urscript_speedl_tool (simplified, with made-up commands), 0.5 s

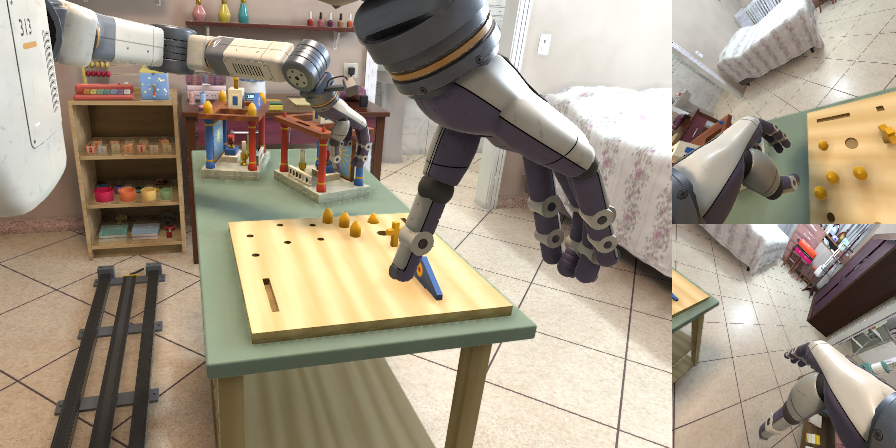R 109 152 325, 0 100 0, 97 0 26, 96, tips 15 -12 123, 21 106 124, 4 106 125, -13 107 122, -28 104 102. L 39 296 1064, 0 100 -1, -74 -1 -67, 40, tips 15 -19 125, 24 -74 125, 6 -74 125, -10 -40 66, -22 -39 60. Base. Camera 439, 2 38 93, 100 -5 0

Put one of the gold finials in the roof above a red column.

right: speedl(in_tool([0.000, 0.000, 0.000, 0.00, 0.00, 0.00]), a=5)
right: rq_move(0)
right: set_thumb([0.000, 0.000, 0.000])
right: set_index([0.000, 0.000, 0.000])
right: set_middle([0.000, 0.000, 0.000])
right: set_ring([0.000, 0.000, 0.000])
right: set_little([0.000, 0.000, 0.000])
left: speedl(in_tool([0.132, 0.075, 0.112, 0.01, -0.01, -0.07]), a=5)
left: rq_move(149)
left: set_thumb([0.000, 0.000, 0.000])
left: set_index([0.000, 0.000, 0.000])
left: set_middle([0.000, 0.000, 0.000])
left: set_ring([0.000, 0.000, 0.000])
left: set_little([0.000, 0.000, 0.000])
set_base([0.000, 0.000, 0.000])
